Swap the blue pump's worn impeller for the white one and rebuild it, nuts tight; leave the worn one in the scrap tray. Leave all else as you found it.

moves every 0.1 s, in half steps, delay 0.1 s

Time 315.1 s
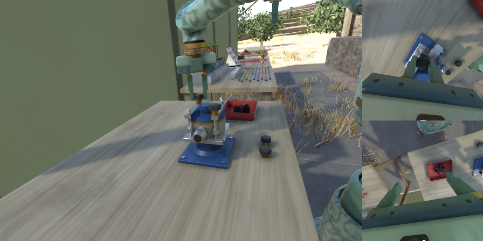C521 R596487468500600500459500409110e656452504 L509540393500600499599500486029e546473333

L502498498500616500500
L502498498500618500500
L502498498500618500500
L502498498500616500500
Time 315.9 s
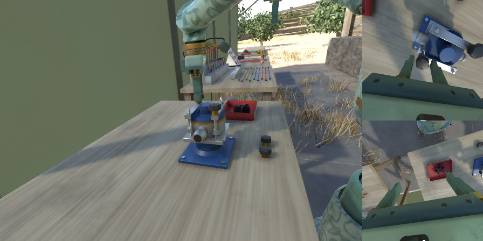C521 R596487468500600500459500409110e656452504 L509540393500600499480499402041e546471333

L500500500500390500500
L500500500502382500500
L502500500502384500500
L502498500500382500500
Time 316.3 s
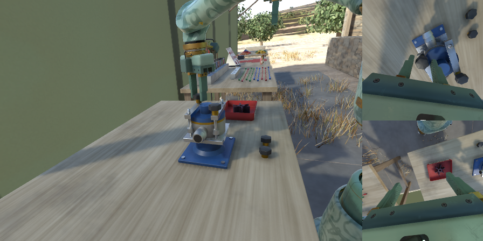C521 R596487468500600500459500409110e656452504 L509540393500600500557500418041e546472333

L500498500500384500500
L500498500500384500500
L500500500500384500500
L500500500500384500500
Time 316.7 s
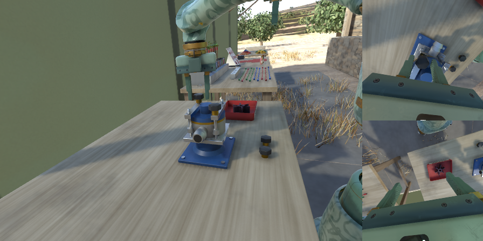C521 R596487468500600500459500409110e656452504 L509540393500600499600500493041e546473332

L502498500500382500500
L502498498500382500500
L502500500500384500500
L500500500500384500500
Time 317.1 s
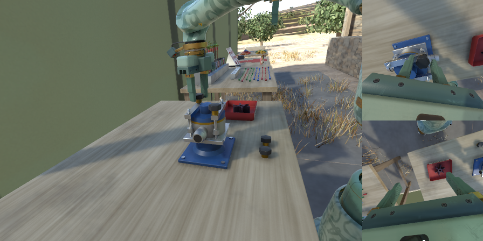C521 R596487468500600500459500409110e656452504 L509540393500600499568500574041e546474332

L500500500500382500500
L500498500500382500500
L502498498500384500500
L502498498500384500500
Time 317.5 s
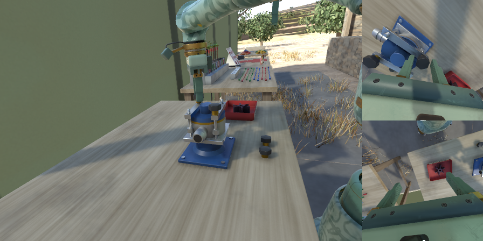C521 R596487468500600500459500409110e656452504 L509540393500600499484501599041e545476332

L500500500500384500500e498518500
L500500500500384500500
L502500500500382500500
L502500500500384500500
